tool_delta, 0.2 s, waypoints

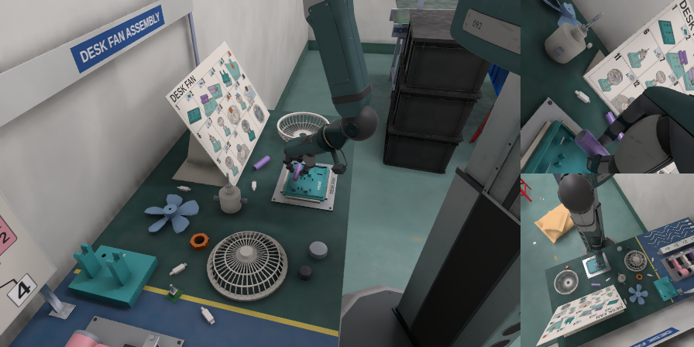R 78 547 683, -3 97 25, -91 -13 38, 5, tips 15 32 124, 16 60 125, 7 45 62. Base. Camera 608, -2 63 78, 100 4 0

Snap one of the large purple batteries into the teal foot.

R500500500500500500495t501510497i502489497m500500500 B500500500
